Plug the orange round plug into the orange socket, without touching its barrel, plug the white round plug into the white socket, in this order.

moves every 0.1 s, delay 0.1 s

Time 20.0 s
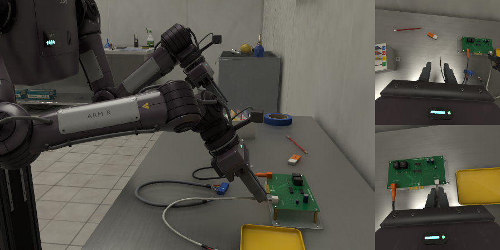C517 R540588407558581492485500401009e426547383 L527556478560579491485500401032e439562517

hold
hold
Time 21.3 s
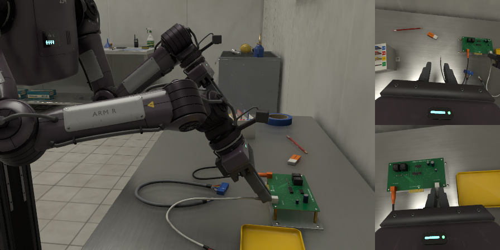C517 R542588407557582492486500401009e429546384 L527556478560579491485500401032e440562517

hold
hold
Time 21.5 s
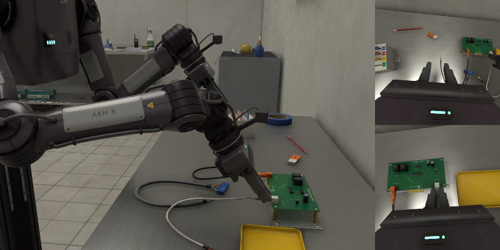C517 R542588407558581492485500401009e428546383 L527556478560579491485500401032e440562517

R498499502
hold
R499499501 L499499502
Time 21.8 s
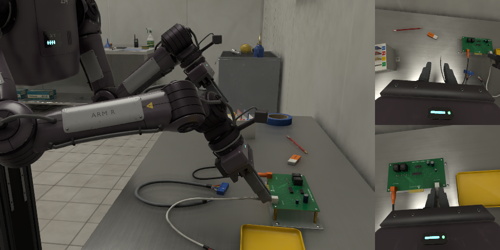C517 R542588407558581491485500401009e428546383 L527556478560579491485500401032e439562517

R500499501500500500523 L499499502
hold
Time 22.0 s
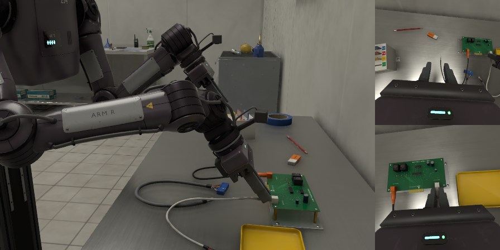C517 R542588407558581492485500401009e428546383 L527556478560579491485500401032e439562517

hold
hold
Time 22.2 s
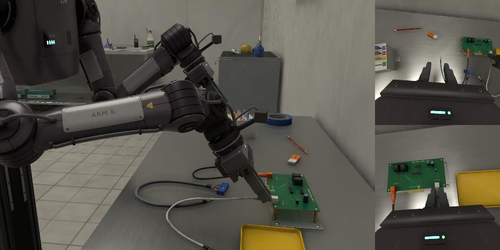C517 R542588407558581491485500401009e428546383 L527556478560579491485500401032e439562517

hold
hold
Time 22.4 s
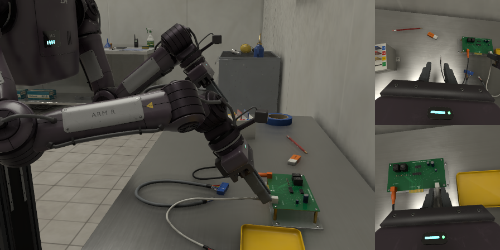C517 R542588407558581491485500401025e428546383 L527556478560579491485500401032e439562517

L499499501
hold
R498498501
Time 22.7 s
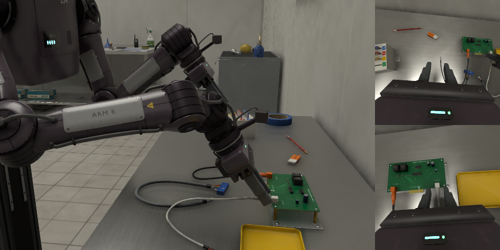C517 R542588407558581491485500401032e428546383 L527556478560579491485500401032e439562517

R497495501
R496490501e500502504
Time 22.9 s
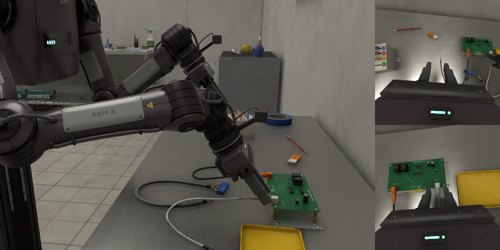C517 R542588407558581492485500401032e428546383 L527556478560579491485500401032e439562517

R492481501
R488473503
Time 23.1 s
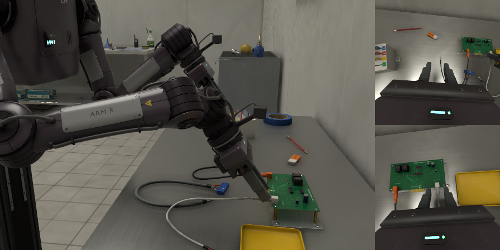C517 R541585407558581492485500401032e427546384 L527556478560579491485500401032e439562517

R483467504
R479464504
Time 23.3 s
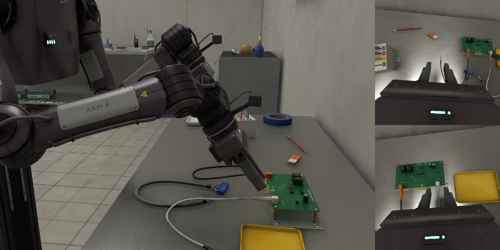C517 R538579408558581492485500401032e427547385 L527556478560579491485500401032e439562517

R477467504
R479471505500499500500e508512532
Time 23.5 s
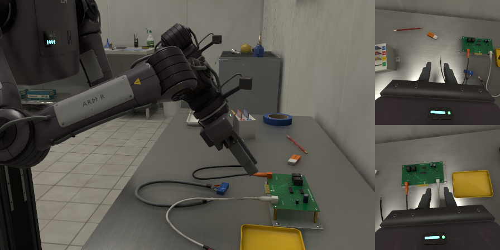C517 R533571408558581492485500401032e427549387 L527556478560579491485500401032e439562517

R486476505e506522560
R488486502e501521571
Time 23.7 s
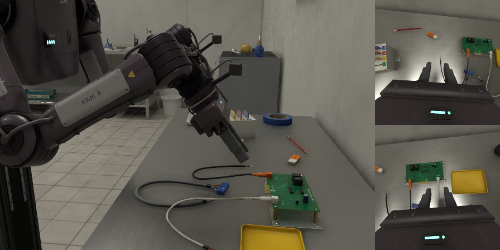C517 R529565409559580492486500401032e428552394 L527556478560579491485500401032e439562517

R487493502500501502500e500511556
R490493501e502503534
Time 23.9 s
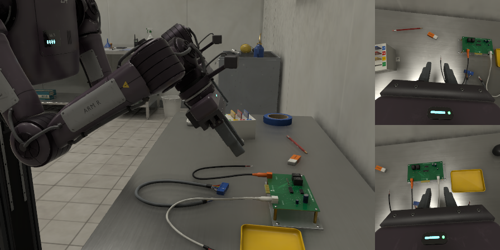C517 R527563409559581493486501401032e428557410 L527556479560579491485500401032e439562518

R493493501e502500519
R496496500e501500507
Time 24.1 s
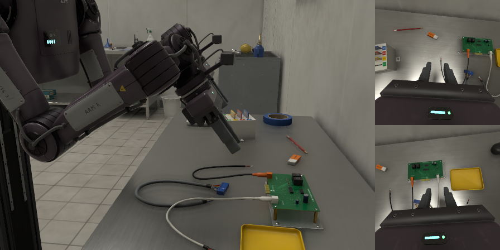C517 R525562409558581492486501401032e428558419 L527556479560579491485500401032e439562518

R498498500e501500499
hold
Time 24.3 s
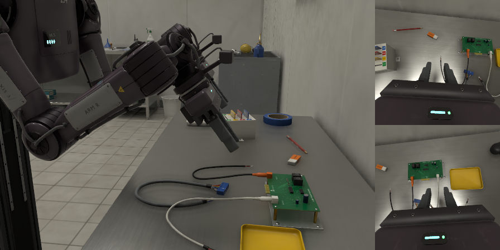C517 R525561409558581492486501401032e428558422 L527556479560579491485500401032e439562518

hold
hold
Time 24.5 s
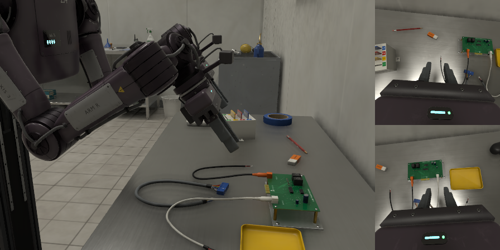C517 R524561409558581492486500401032e428558422 L527556479560579491485500401032e439562518

hold
hold
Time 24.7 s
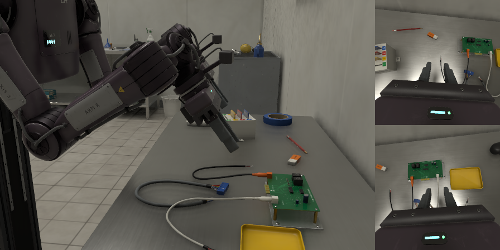C517 R524561409558581492486500401032e428558422 L527556479560579491485500401032e439562518

hold
hold
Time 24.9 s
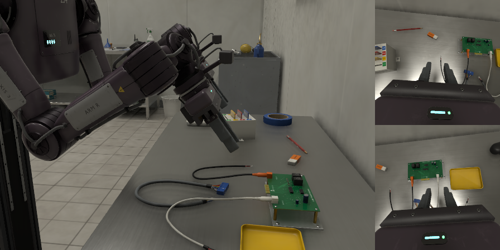C517 R524561409558581492486500401032e428558422 L527556479560579491485500401032e439562518

hold
hold
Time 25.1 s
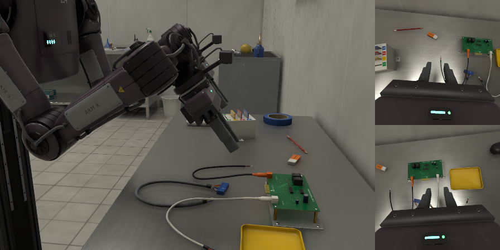C517 R524561409558581492486500401032e428558422 L527556479560579491485500401032e439562518

done
